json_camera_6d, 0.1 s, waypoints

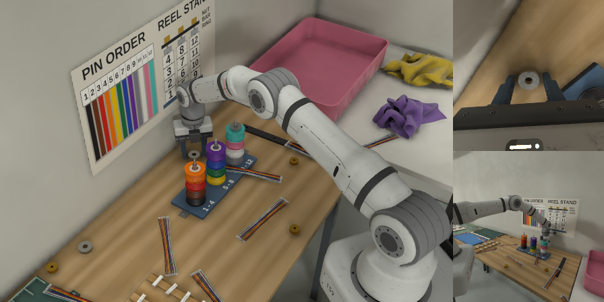R -100 7 1650, -1 75 66, 98 -13 16, 49. Base. Camera 1896, 1 -75 -66
{"arm": {"position": [-0.100, 0.007, 1.650], "rotation": [-0.211, -0.646, 0.733, 0.977, -0.132, 0.165], "gripper": 0.049}, "base": [0.000, 0.000, 0.000]}

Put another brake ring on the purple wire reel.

{"arm": {"position": [-0.100, 0.007, 1.650], "rotation": [-0.202, -0.647, 0.735, 0.979, -0.126, 0.158], "gripper": 0.027}, "base": [0.001, 0.000, 0.000]}
